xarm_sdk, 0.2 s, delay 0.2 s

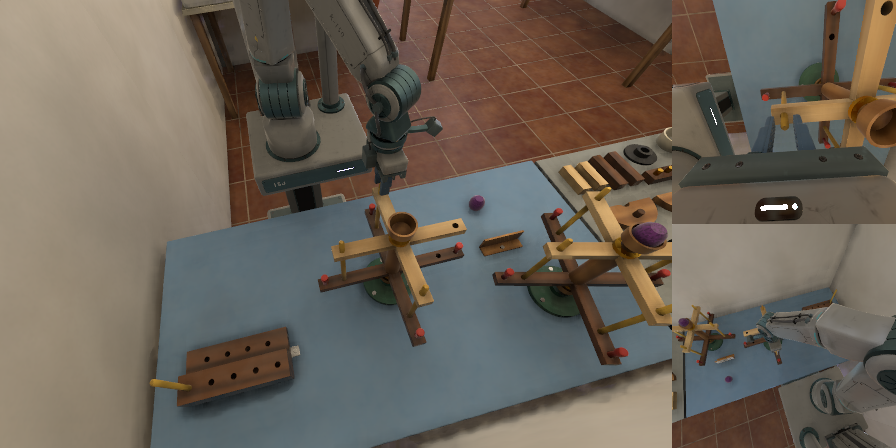R 363 169 275, 1 0 -100, 100 0 1, 26. Base. Camera 767 -11 799, -53 9 -84, 24 97 -5
arm.set_servo_cartesian([363.1, 169.3, 274.6, 179.5, 0.2, 89.9])
arm.set_gripper_position(198)
base.move(0.0, 0.0, 0.0)

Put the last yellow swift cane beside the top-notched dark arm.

arm.set_servo_cartesian([368.6, 143.4, 301.5, 179.4, 0.2, 88.4])
